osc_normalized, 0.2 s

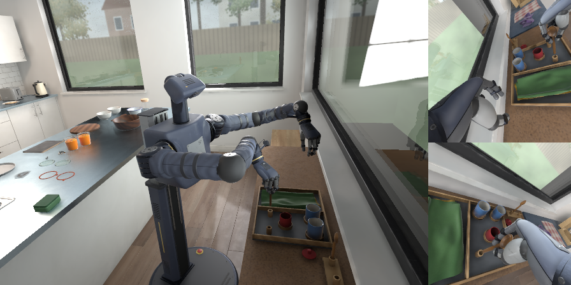R 433 71 145, 0 1 -100, 96 -30 0, 1, tips 15 38 124, 25 55 126, 7 53 124, -10 42 59, -21 41 54. L 522 359 224, 0 0 -100, -70 71 0, 40, tips 15 -20 125, 24 -74 126, 6 -75 126, -10 -41 66, -21 -39 59. Base. Camera 739 -858 768, -49 79 -37, 86 50 -7

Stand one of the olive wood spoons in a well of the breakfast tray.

[-0.004, -0.001, -0.089, 0.000, 0.000, 0.000, 1.00, 0.000, 0.000, 0.000, 0.000, 0.000, 0.000, 0.000, 0.000, 0.000, 0.000, 0.000, 0.000, 0.000, 0.000, 0.000, 0.000, 0.000, 0.000, 0.000, 0.000, 0.000, 0.17, 0.000, 0.000, 0.000, 0.000, 0.000, 0.000, 0.000, 0.000, 0.000, 0.000, 0.000, 0.000, 0.000, 0.000, 0.000, 0.000, 0.000, 0.000]
